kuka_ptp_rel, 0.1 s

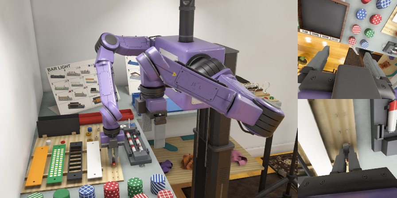R joints 104 -9 47 89 -55 -55 16, 399 71 854, 0 0 -100, -99 11 0, 13. L joints 154 102 51 124 -18 -157 95, 350 422 1132, 0 0 -100, 0 -100 0, 94. Torso joints 818. Base. Camera 613 1154 1540, -30 -88 -36, -94 33 -1

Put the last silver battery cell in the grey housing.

R: PTP_REL {A1 0.47, A2 1.80, A3 0.84, A4 2.51, A5 -1.47, A6 -0.63, A7 -3.95}
R: GRIP(0.0)
L: PTP_REL {A1 0.02, A2 -0.09, A3 -0.01, A4 -0.06, A5 0.03, A6 0.04, A7 -0.02}
